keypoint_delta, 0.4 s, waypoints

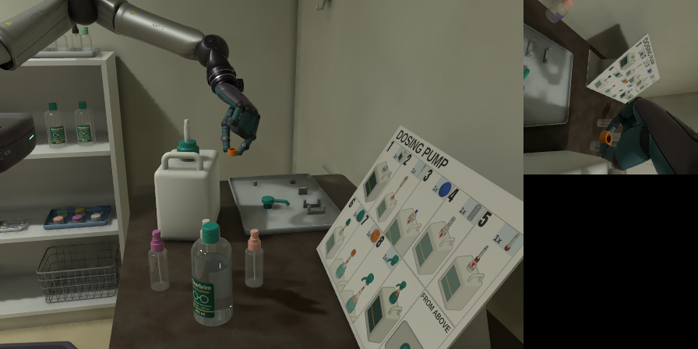R -56 285 955, -24 87 -43, 87 0 -49, 8, tips 15 31 124, 15 64 125, 6 44 64, -10 42 57, -22 42 52. Base. Camera 475, 0 34 94, 100 -1 0

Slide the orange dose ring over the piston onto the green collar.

R427409512521499484509499498t500511497i501489497m500501499r500501499l500500499 B500500500
